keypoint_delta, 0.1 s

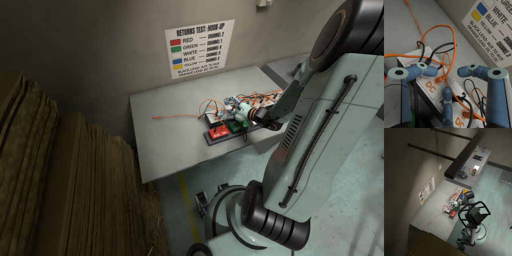R 181 541 466, -62 47 63, 68 -9 73, 44, tips 0 -30 133, 24 14 132, -28 16 132. Base. Camera 1503, 0 85 53, 100 0 0

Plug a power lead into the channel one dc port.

R500500500503500503497501496t500501500i500500500m501500500 B500500500
